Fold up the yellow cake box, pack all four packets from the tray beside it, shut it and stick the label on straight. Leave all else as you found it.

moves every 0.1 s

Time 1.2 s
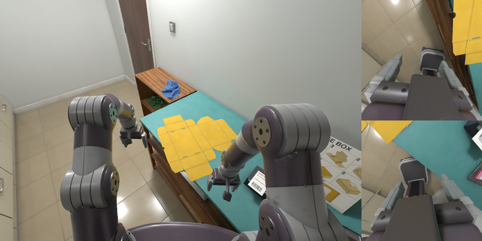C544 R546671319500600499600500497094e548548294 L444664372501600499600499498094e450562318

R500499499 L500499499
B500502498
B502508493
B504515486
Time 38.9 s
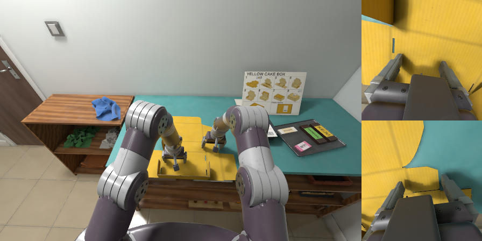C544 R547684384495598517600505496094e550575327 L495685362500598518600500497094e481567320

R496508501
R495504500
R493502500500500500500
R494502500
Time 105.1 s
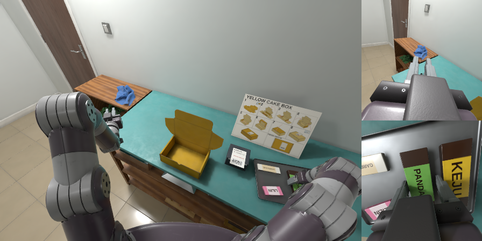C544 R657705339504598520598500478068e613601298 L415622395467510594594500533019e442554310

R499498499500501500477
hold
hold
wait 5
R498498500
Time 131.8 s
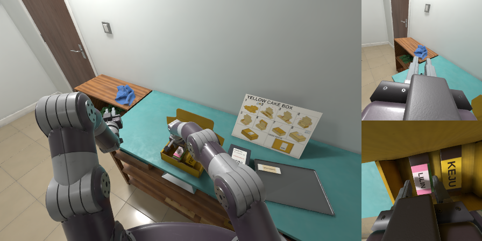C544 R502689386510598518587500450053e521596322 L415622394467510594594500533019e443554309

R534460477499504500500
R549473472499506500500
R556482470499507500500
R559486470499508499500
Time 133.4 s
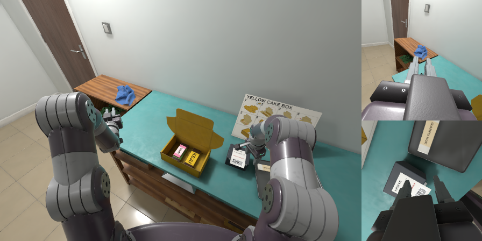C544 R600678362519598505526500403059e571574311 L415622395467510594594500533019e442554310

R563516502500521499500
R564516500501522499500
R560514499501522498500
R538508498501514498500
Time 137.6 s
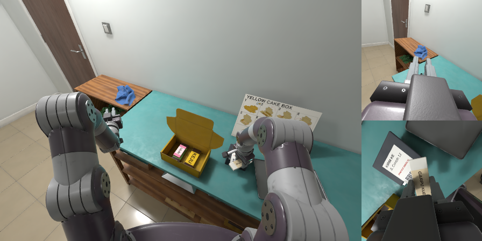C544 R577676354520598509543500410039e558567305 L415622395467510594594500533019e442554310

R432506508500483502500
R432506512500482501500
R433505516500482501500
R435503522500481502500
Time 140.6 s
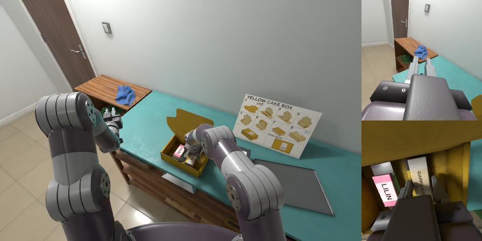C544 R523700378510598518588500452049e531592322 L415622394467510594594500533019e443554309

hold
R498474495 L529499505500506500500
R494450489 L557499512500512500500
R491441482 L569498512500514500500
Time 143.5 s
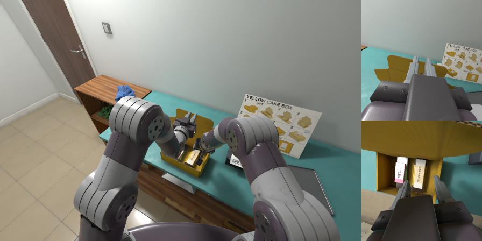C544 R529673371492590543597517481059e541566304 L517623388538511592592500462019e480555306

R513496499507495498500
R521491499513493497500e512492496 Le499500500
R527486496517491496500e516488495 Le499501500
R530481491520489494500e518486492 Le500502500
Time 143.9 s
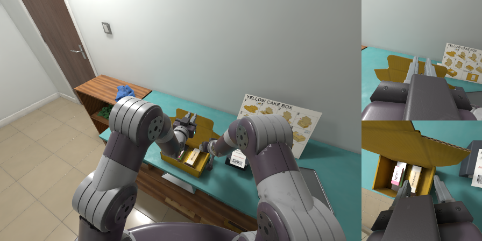C544 R538668370490580559599515496059e546562302 L517623388538511592592500462019e480555305

R529476486521489493500e518486490 Le500501499
R526473482521491492500e517486490 Le502500504
R520472481519493493500e514489489
R514476483515496494500e510492492 L499500499e501499501
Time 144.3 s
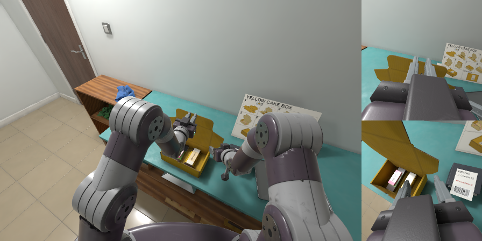C544 R548658363488561578599504512059e553557298 L517623388538511592592500462019e480555306

R508483487511498496500e506495496
R503492494505499498500
hold
R500499499
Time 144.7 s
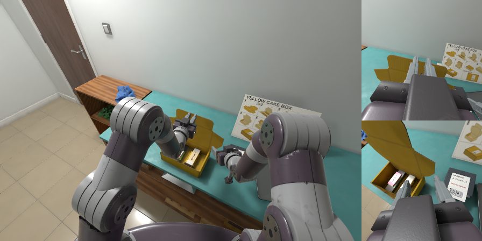C544 R550655361489556582599500513059e555555296 L517623388538511592592500462019e480555306

hold
hold
B500505496
B499518484
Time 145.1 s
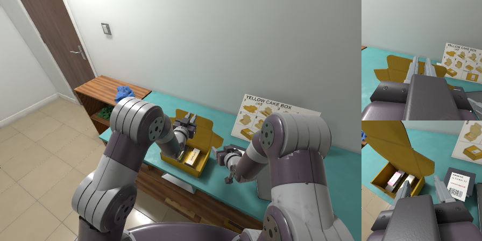C544 R549655361489556582599501513059e554555296 L516623388538511592592501462019e479555306

B499533471
R494498499501500499500 B499543464
B500542464
B500532472
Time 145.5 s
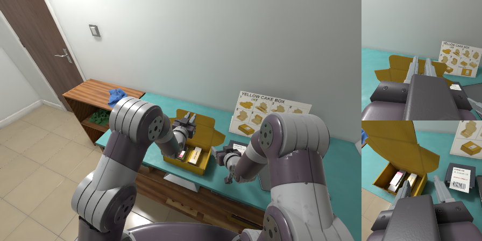C544 R551655361489556582599499513059e558556297 L517623388538510592592500462019e483555306

B500516486
hold
hold
hold
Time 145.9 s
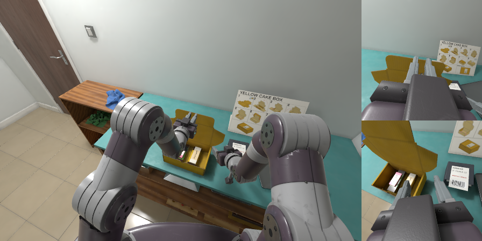C544 R550655361489556582599501513059e554556296 L517623388538511592592501462019e479555306

hold
hold
hold
hold
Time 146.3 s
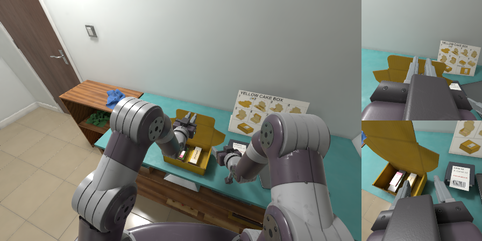C544 R550655361489556582599500513059e555556296 L517623388538511592592500462019e481555306

hold
hold
R502506512500500500508 L504500517
R506514526500500500516 L510501535
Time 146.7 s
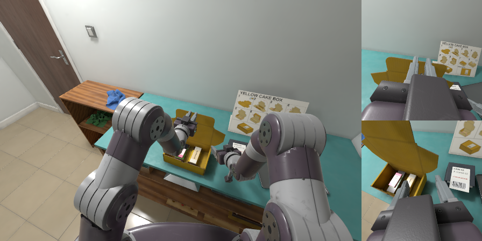C544 R551657365489556582599500513075e555557299 L519623393538510592592500462019e481556308

R508518533 L513503544
R508516530 L512504539
R504509517 L506507523
L501511505
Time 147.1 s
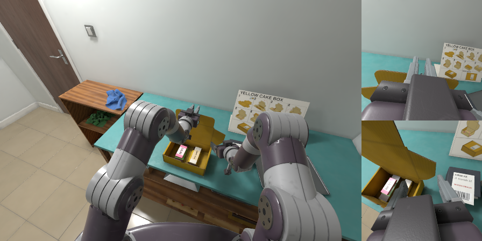C545 R553663374489556582599500513075e557564306 L522627406538511592592500462019e482564314

R499498498 L497511493
L495509488501500499500
L493507485503500499500
L492508482504500498500
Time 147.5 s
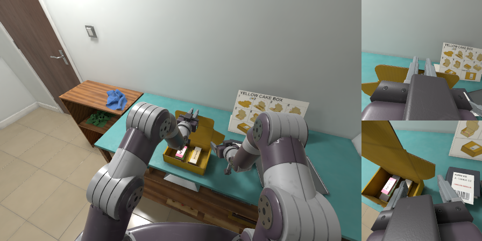C544 R553663375489556582599500513075e557564307 L520629402538506592592500462019e483566316

L491511480506500497500
L491515479508500497500
L491521480508500497500
L492527483507500497500
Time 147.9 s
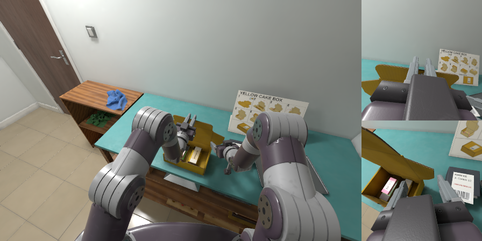C544 R554663376489556582599500513075e558564309 L517631394538488592592500462019e485571320

L494535487505500498500
L496533492505500498500
L497529495505500498500
R499498498 L498523496505500498500
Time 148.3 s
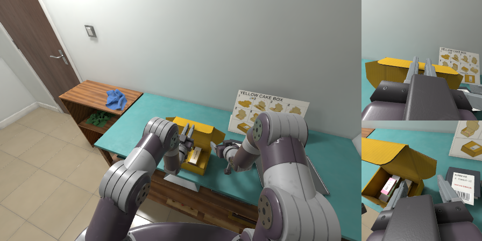C544 R553663375489556582599500513075e557564307 L515644389537480591592500462019e487586324

L499497499499500500500
L499471502492500503503
L498460506487502506500
L493465508484504509516
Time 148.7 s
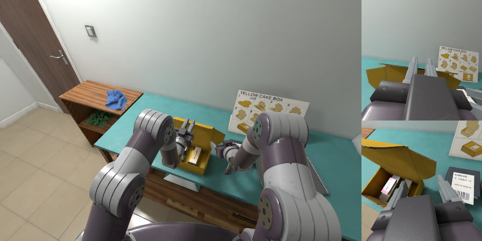C544 R553663375489556582599500513075e557564307 L515633391540493591592500460035e484575320

L479483507483510511500
L464502505482516513515
L456512504481519514500
L455515503481519515515
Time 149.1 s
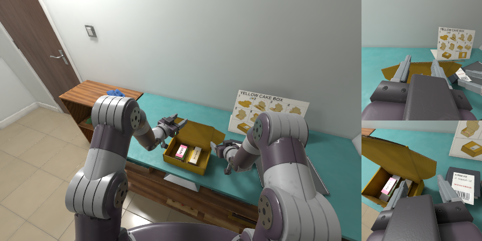C544 R554663375489556582599500513075e558564307 L501634394557525578580503440065e465560315

L454517503481519515500
L454521505482518514507
L458533511485514512500
L466544518489510509500
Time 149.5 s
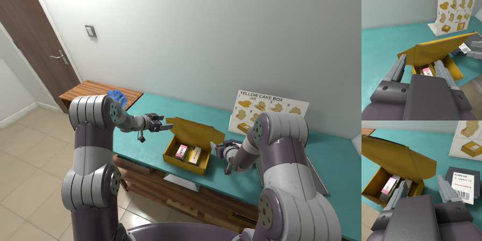C544 R554663375489556582599500513075e557564307 L482646398566552555563501423075e450561319

L478551523494506505500
L488549523
L496532514
hold
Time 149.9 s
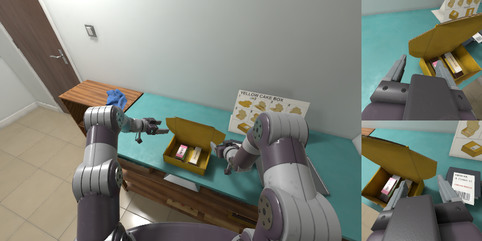C545 R554663374489556582599500513075e558564306 L478662405566556550560500420075e446578329

L501499498
hold
hold
hold
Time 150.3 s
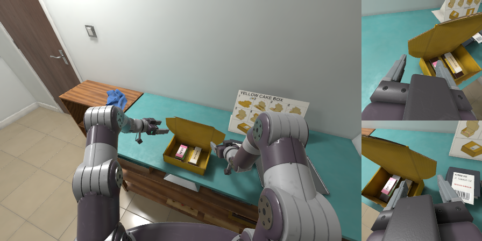C544 R554663375489556582599500513075e557564307 L478662405566556550561500421075e446578329

R500499500 L501500500
R501499500 L501500500
hold
hold
hold
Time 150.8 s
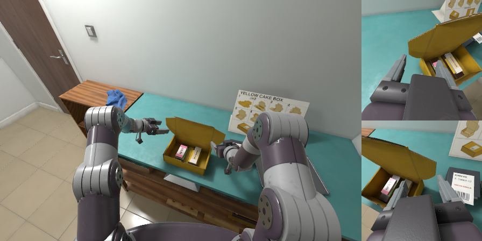C544 R554663375489556582599500513075e558564307 L478662406566556551561500421075e446579330

R506499514500499500500 L506499514500499500500
R511498528 L512499528
R511499532500499500500 L516500529500499501500
R505498526 L517500521500498500500
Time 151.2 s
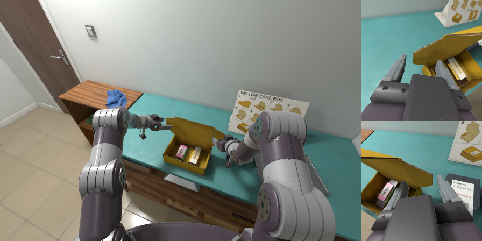C544 R557663384488556582599500515075e560566310 L482663415565556551562500421075e449584332

R495497514 L515498506
R487497503 L512497493
R486498495 L507497487
R490499492 L502499487
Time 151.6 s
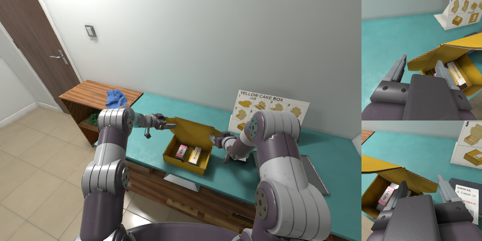C544 R553662388488556582599500515075e557567311 L487662414565556552563500422075e452583332

R493500491498503500500 L499500489499496502500
R494501490496507499500 L499500489498492503500
R491500490495511499500 L501500487497489503500
R488499490496513500500 L503499485496488503500
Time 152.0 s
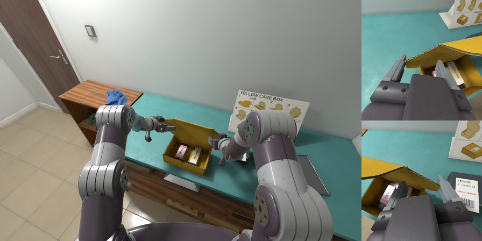C544 R551663383497560580600499504077e552564309 L486663410557559558571500430076e454577329

R486499492495513501500 L506500484495488504500
R484500495494513501500 L509500484495487504500
R484500497494513501500 L510501486495487504500
R485500497495514501461 L510501488496487503462
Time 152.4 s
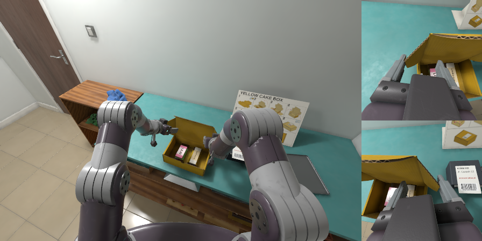C544 R545663381512566574599499484076e543562308 L488663405541566563584500446076e461570325

R491499496496516502500 L505500491496485503500
R496499494496516502500 L499499493496484502500
R499499495497510501500 L499498495497489501500
R499498497 L500498497
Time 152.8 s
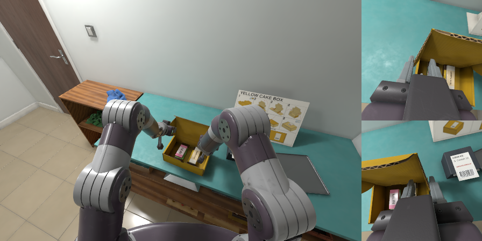C544 R543663379525571566593500464037e537561308 L489663401526570566593500463038e466567320

R500498498500501500500
R500498499500501500462 L500499499500500500462
R500499499500500500500
hold
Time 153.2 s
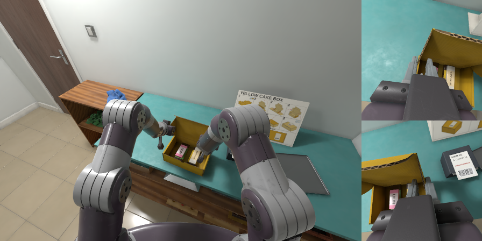C544 R543663379526571566593500464006e537561308 L489663401525571566593500464009e467566320

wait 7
L500499499
hold
hold
R496501497502503499500 L499501496502503499500
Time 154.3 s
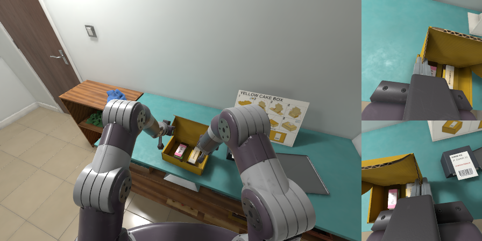C544 R543663379526571566593500464006e537561308 L489663401526570566593500464002e466566321

R493502495505505498500 L499503493505505498500
R491505492508503497500e492505501 L497505489507503497500e495504506
R492507489511501495500 L496508486509502496500
R492510486513500494500 L496511484512501495500
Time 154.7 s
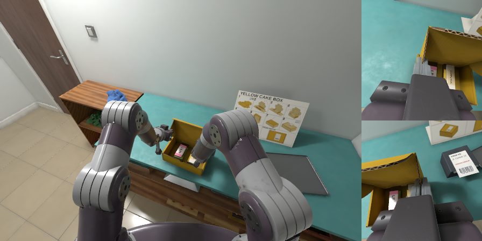C544 R540665376532561572591500459006e531566308 L487666398532561573592500460002e464569322

R492513484514500494500 L495514484514501494500
R493516485515500493500 L495516485514501494500
R493517486515500493500 L495518486514500494500
R494519488515500493500 L496519488514500494500
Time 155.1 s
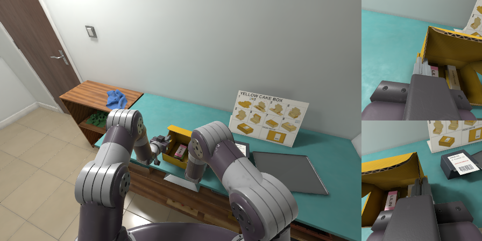C544 R537670370537540583591500459006e521579311 L485672392537539584592500460002e462581328

R495520489515499493500 L497520489514500494500
R496521490515499493500 L498521491514500494500
R497521491515500494500 L498521493513500494500
R498517494512500495500 L499518494511501495500
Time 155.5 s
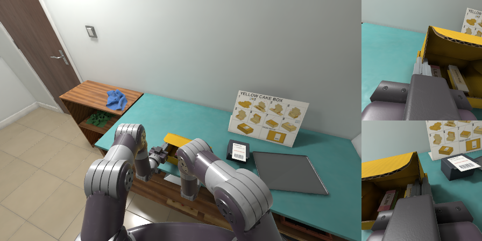C544 R535678366540517590591500459006e513600312 L483680389540516590592500460002e460602333

R499514495509499496500 L500514495508500497500
R500508497505499498500 L501507497504500499500e500516504
L501503498500500500518e500504503
Le500499501
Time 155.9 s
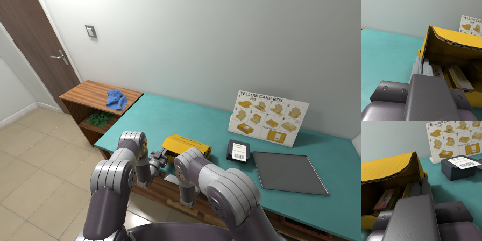C544 R535682365540507591592500460006e511609312 L483684387540506591592500460020e459612334

R500500499500500500500
hold
L500499498
L493498488496500502500
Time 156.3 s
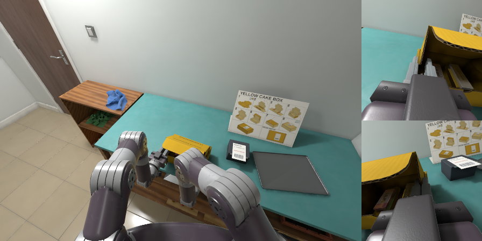C544 R535682365540507591591500460006e511609312 L483684387540507591592500460020e459611334

L486494476492501506508
L484477466492503518500
L487461462495507530509
L498453464498511537500
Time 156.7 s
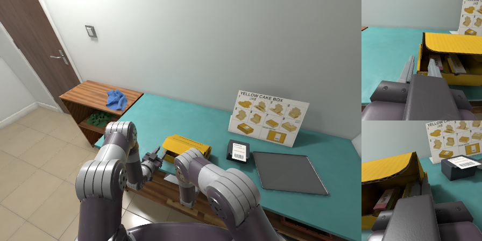C544 R535682365540507591591500460006e511609312 L477675374540527588587518455037e453591330

L510452471501514541508
L526456483505516541500
L539460493508519541508
L545465498508521541500
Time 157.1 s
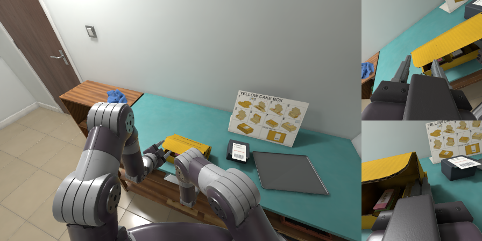C544 R535682365540507591591500460006e511609312 L486657367537545581549564441053e463561313

L544473499508521541508
L541491499509522539500
L538510500509522535500
L525522502506515522500
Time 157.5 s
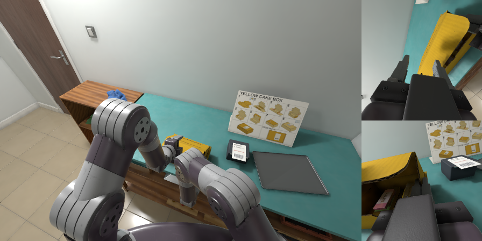C544 R535682365540507591592500460006e510609312 L503653367533556576487582445061e475554303

R500499500500500500514 L511524502503507509500
L503516501
hold
hold
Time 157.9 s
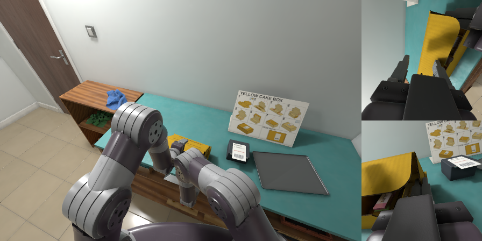C544 R535682365540507591592500460006e510609312 L507659368533557575477582448061e479559307

R500499499
hold
R499500496499500500500
R494503483496500502500
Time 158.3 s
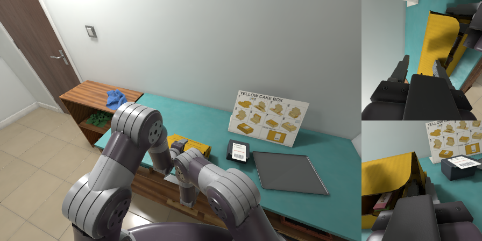C544 R535682364540508591592500460020e510609312 L506660367533557575477582448061e479559307

R488506470492500504500
R487506468490500504500
R491503475490500504500
R503500486492496503500
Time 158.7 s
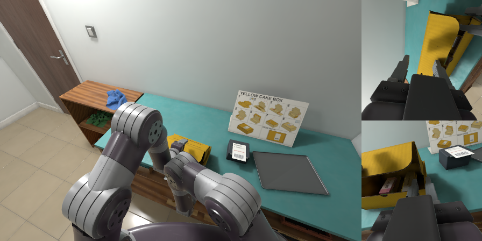C544 R530684353539522590592500460020e504603304 L507659368533557575477582448061e479559307

R514498494494493502500
R520497497495491502500
R520497500496490502500
R517499513497487501500
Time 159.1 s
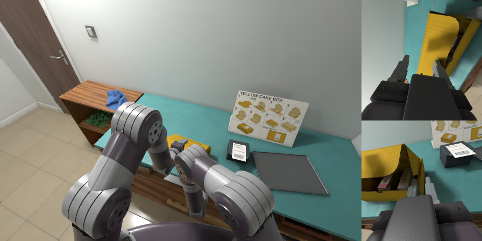C544 R537683352527530592596500472020e513598308 L506660367533557575477582448061e479559307

R514501526499484500500
R509503525500482500500
R503503517501482500500
R500502508501488500500 L500499499
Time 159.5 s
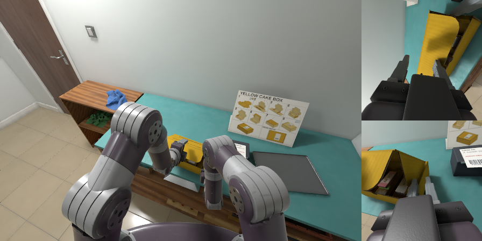C544 R540685361504531595600500496020e534599318 L506660367533557575477582448061e479559307

R500500502
hold
hold
hold
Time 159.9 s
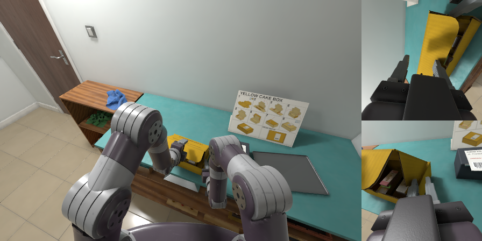C544 R540685362500531595600500500020e537600319 L506659367533557575477582448061e479559307

R500502500
R500505500
R500506499
R500507499
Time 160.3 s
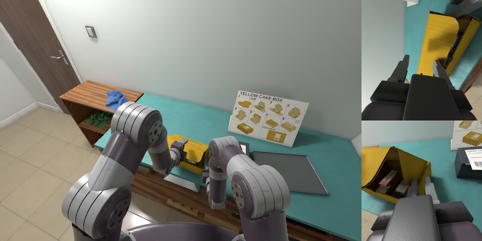C544 R540686363500529596600501500020e537601320 L506659368533557575477582448061e479559308

R500508499
R500508498
hold
hold
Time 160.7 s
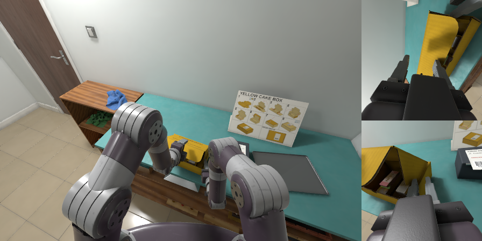C544 R540686363500528596600501500020e537603321 L506659368533557575477582448061e479560308

L503508503
R500510498 L506515506
L508516510
L507513512
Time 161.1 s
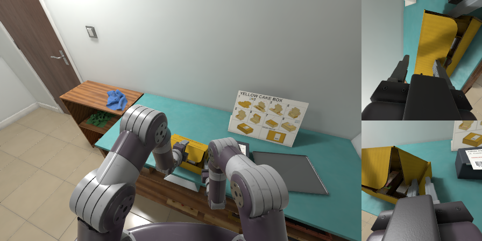C544 R540686363500527596600501500020e537603321 L508665371533557575477582448061e482564312

L507510513
L507508513500500500493
L506509511
L504511509500500499485
